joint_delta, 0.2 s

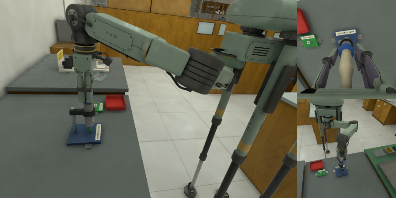R joints -61 105 79 87 76 101 147, 749 149 184, 0 0 -100, -7 100 0, 45. Torso joints 573. Base. Camera 556 690 467, -4 -89 -46, -99 -1 11

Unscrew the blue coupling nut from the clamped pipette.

R499504504500496496439461 B500500500
